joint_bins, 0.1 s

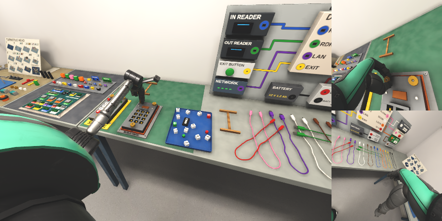R joints 118 106 -67 134 -89 103 -137, 289 -398 362, -1 1 -100, 94 -34 -1, 96, tips 15 -12 123, 21 106 124, 4 106 125, -13 107 122, -28 104 102. L joints 29 39 -1 79 15 -77 38, 556 519 49, 1 0 -100, -71 -70 -1, 11, tips 15 -34 124, 23 -56 124, 5 -63 126, -11 -43 56, -22 -42 51. Torso joints 321. Base. Camera 96 47 506, 64 43 -64, 54 -84 -3

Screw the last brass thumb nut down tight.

128 128 128 128 128 128 128 255 128 128 128 128 128 128 128 128 128 128 128 128 128 128 128 125 131 130 129 139 134 112 0 128 128 128 129 127 128 128 128 128 128 128 128 128 128 128 128 128 128 128
